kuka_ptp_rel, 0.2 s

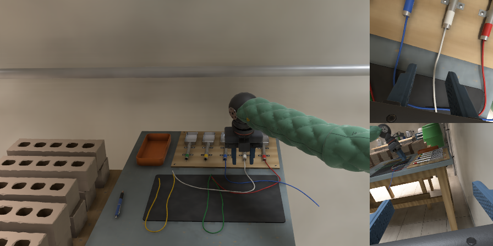R joints -26 13 -11 121 88 -41 100, 474 -51 930, 56 83 -7, 83 -56 -3, 110. L joints 5 52 -7 88 62 -73 145, 690 637 870, 25 -18 -95, -59 -81 0, 42. Torso joints 902. Camera -308 1452 1544, 79 -48 -39, -54 -84 -5

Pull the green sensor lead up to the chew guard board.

L: PTP_REL {A1 -0.71, A2 0.24, A3 3.38, A4 -4.03, A5 5.09, A6 2.66, A7 -7.84}
L: GRIP(40.3)
